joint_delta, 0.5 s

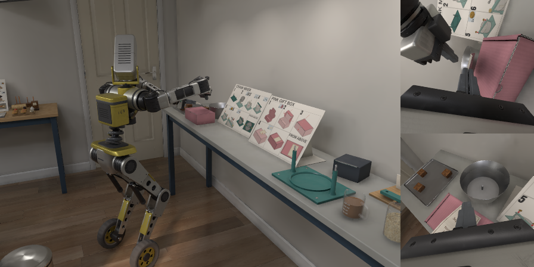R joints 105 28 -105 79 76 -45 41, 661 -88 167, 69 27 -67, 36 -93 0, 0. L joints 100 22 -116 104 -1 -46 22, 578 -41 142, 84 -50 -21, -19 9 -98, 0. Torso joints 324. Base. Camera -1074 -1563 632, 71 63 -31, 66 -75 -1

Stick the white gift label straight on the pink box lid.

R498499499497500502499500 L495484499485498500505501 B500500500
